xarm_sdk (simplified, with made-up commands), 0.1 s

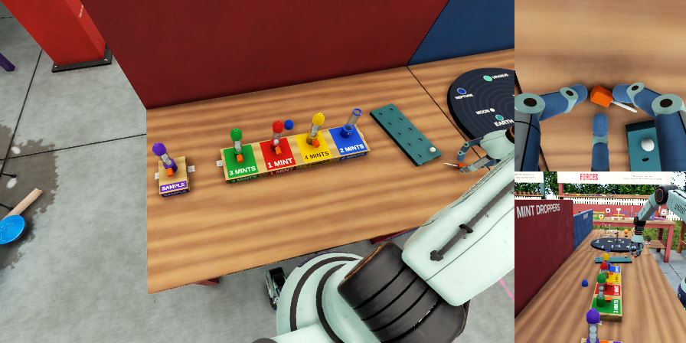R 230 -571 29, 3 7 -100, 49 87 8, 32, tips 0 -24 147, 21 12 147, -21 12 147. Base. Head -14 62. Camera 34 194 685, 45 -11 -88, -24 -97 0
arm.set_servo_cartesian([230.0, -571.2, 28.8, 175.6, -0.5, 150.4])
arm.set_gripper_position(194)
arm.move_thumb(0.0, -24.5, 146.6)
arm.move_index(20.7, 12.0, 146.7)
arm.move_middle(-20.9, 12.2, 146.7)
base.move(0.0, 0.0, 0.0)
head.move(-14.0, 62.1)

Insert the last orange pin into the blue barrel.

arm.set_servo_cartesian([230.1, -571.0, 19.4, 175.7, -0.4, 150.4])
arm.set_gripper_position(127)
arm.move_thumb(0.0, -16.5, 146.6)
arm.move_index(15.7, 9.0, 146.7)
arm.move_middle(-16.9, 9.2, 146.7)
head.move(-13.9, 62.1)
